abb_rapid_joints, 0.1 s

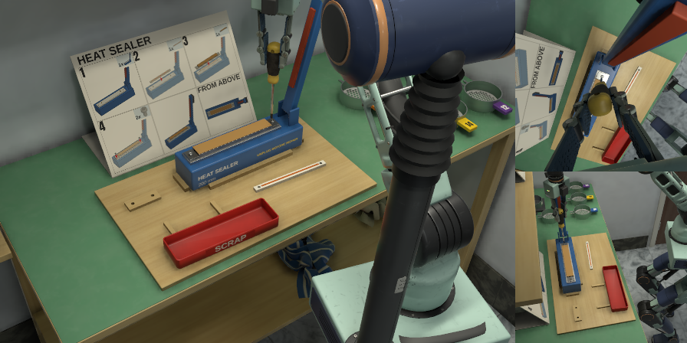R joints -10 38 -10 58 6 84 39, 627 51 1027, -1 0 -100, -61 -79 1, 31. Torso joints 273. Camera -561 508 1806, 70 -25 -66, -32 -95 2
MoveAbsJ [-10.1,38.5,-9.9,57.9,6.0,84.4,39.4], vmax, fine, tool0;
g_MoveTo 30.9;
Set_torso [273.3];

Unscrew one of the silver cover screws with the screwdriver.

MoveAbsJ [-12.9,38.3,-15.6,58.9,9.5,84.1,66.9], vmax, fine, tool0;
g_MoveTo 0.3;
